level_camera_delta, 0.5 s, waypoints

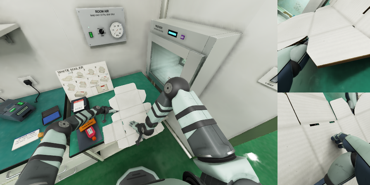R -17 701 276, 4 100 -3, -69 5 72, 81, tips 13 -32 89, 18 111 88, 3 115 87, -11 112 87. L -188 723 450, 22 96 15, -80 27 -53, 25, tips 47 -87 63, 23 -121 81, 3 -129 86, -14 -121 82. Base. Camera 1490, 0 71 70, 100 0 0

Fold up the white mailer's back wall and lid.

R502509499495499496500t501500499i500498503m502489510r500500500 L501494500499503501501t500500500i500500500m500500500r500500500 B500500500
